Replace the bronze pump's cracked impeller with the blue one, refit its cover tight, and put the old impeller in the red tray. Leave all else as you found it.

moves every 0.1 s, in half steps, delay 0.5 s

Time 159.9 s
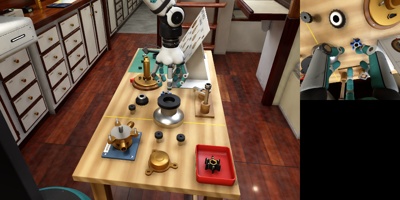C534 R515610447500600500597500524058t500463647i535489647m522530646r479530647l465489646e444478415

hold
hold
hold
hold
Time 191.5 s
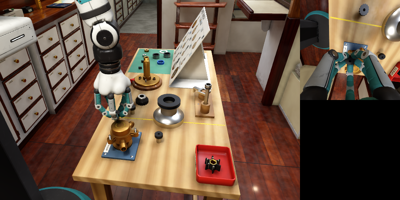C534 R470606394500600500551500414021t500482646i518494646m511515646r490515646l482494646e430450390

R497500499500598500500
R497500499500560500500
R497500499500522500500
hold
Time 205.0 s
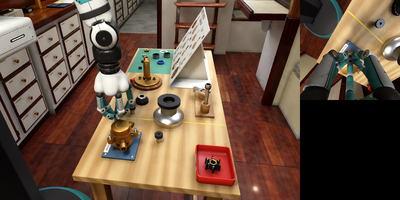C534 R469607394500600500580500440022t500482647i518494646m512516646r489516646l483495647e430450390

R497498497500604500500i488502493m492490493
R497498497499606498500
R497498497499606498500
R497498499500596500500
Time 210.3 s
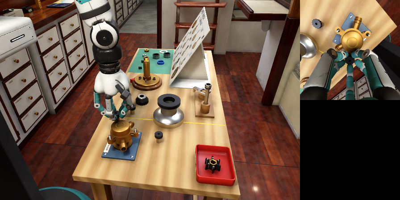C534 R469606394500600500410500543026t500479647i519493647m512517647r488517647l479493646e430450390

R497500499500604500500t500518490i478507486m485481485r514480485l522506486
R497498499500604500500i479507487
R497498499500604500500
R497498499500606500500m485483486
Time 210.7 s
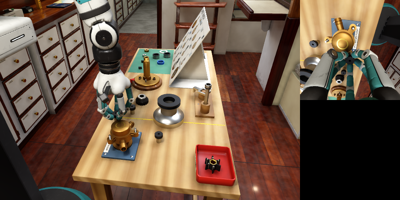C534 R469606394500600500453500589024t500479647i519494647m512515648r489516647l481494647e430450389

R497498499500606500500l521504487
R497498499502604499500
R497498499502604499500
R497498497500604500500
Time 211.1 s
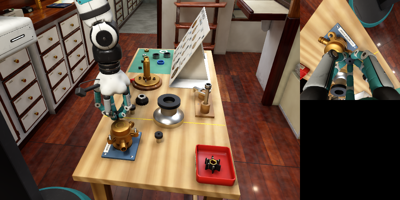C534 R469607394500600500531500595021t500482646i517494646m512514646r489515646l482495646e430450390

R497498497500604500500
R497498499500604500500t500516491m484484486l521503487
R497498497500604500500
R497498497502604499500
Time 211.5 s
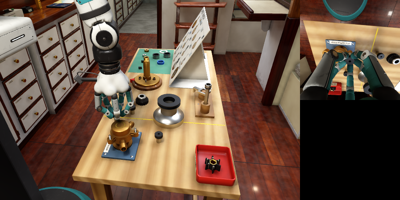C534 R469607394500600500590500544021t500482646i517494646m512514646r489516646l482495646e430450390

R497498497502606499500
R497498497500606500500
R496498499500604500500
R496498499500604500500
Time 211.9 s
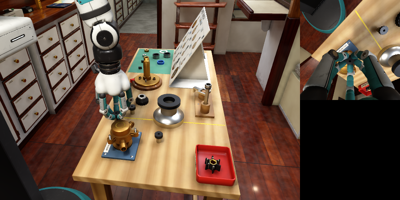C534 R470607394500600500594500467021t500482646i517494646m511514646r490515646l482495646e431450390

R495498497500604500500
R496498499500604500500i480508487m483484486l521503487
R496498499500604500500
R496498499500604500500
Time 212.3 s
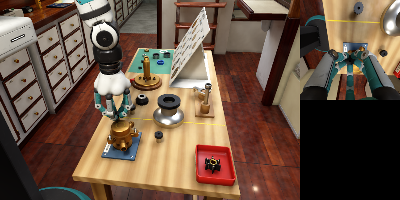C534 R470607394500600500541500409021t500482646i517494646m511514646r489515646l482495646e431450389

R496498499500598500500
R497498499500562500500i480510487m480486486r510479486l522500487
R497498499500522500500i481513487m479487486l523497487
Ri482515487m478488486r506478487l523495488
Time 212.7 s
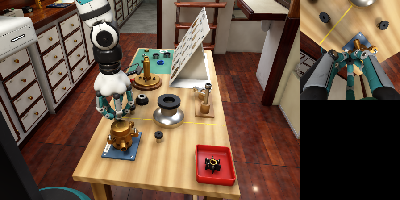C534 R470607394500600500455500411020t500482646i517494646m512514646r490516646l482495646e431450390

hold
Rt500512493i485508491m487488490r505483490l517500491
Rt500504498i495504497m495496497r502494497l506499497
Rt500499500i500499500m501500500r501500500l500501500
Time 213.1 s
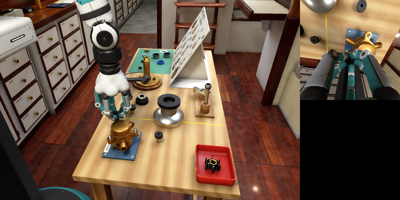C534 R469607394500600500420500441020t500482646i516491646m513512646r493517646l482498645e431450390

Ri501500500r500501500l499500500
Rt500499500m500501500
Ri501500500r499500500l499499500
Rt500497499i503500499m500503499r498502499l498498499
Rt500493500i507500500m502507500r494505500l493495500
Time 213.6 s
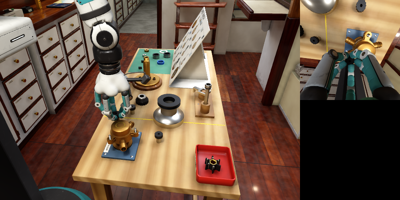C534 R469607394500600500420500441021t500481647i516490646m514513646r492517646l481498646e431450390

Rt500491500i510500500m504511500r491506500l492494501
Rt500494500i508501500m503508500
Ri505501501m501504500r496502501l497497501
Rr498500500
Rl500499500
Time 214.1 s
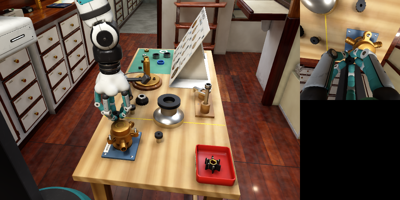C534 R469607394500600500419500441026t500479647i518489646m515514647r492519646l479498646e431450390

hold
hold
R497490499t500501499i497501499m499499499r501499499l502500499
R497482499t500505498i492503497m495494497r504494497l508502497
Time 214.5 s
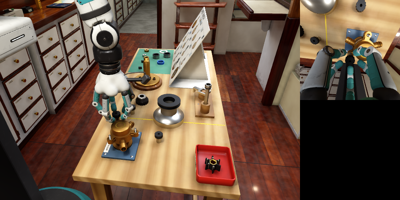C534 R469607394500600500419500441043t500471646i528491646m518524646r484524647l472492646e431450390

R496476499t500509496i486505493m492489494r508489494l514504494
R497474499500494500500t500499501i502500501m501501501r499501501l499500501
R509470495500458500500m503504503
R520472491500418500500
R538484488500402500500
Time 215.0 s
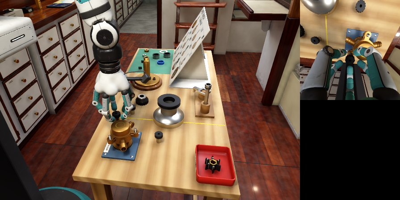C534 R470605394500600500419500441039t500472645i525492646m516522645r484522645l474491646e429449390

R557500486500402500500
R570512482500404500500
R577520480500404500500m500501500
R576530480500402500500
